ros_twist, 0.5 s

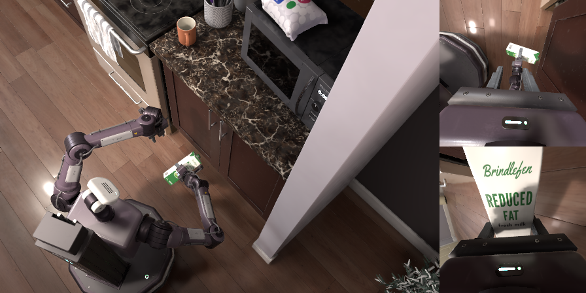R 539 -93 160, 45 54 -71, -21 -71 -67, 67. L 509 -14 561, 0 0 -100, 88 -47 0, 42. Camera -225 -568 2241, 42 14 -90, 36 -93 3

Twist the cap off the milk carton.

right_twist: {linear: {x: -0.015, y: 0.045, z: 0.131}, angular: {x: -0.41, y: -0.58, z: 0.04}}
right_gripper: {position: 0.065}
left_twist: {linear: {x: 0.000, y: 0.000, z: 0.000}, angular: {x: 0.00, y: 0.00, z: 0.00}}
left_gripper: {position: 0.042}
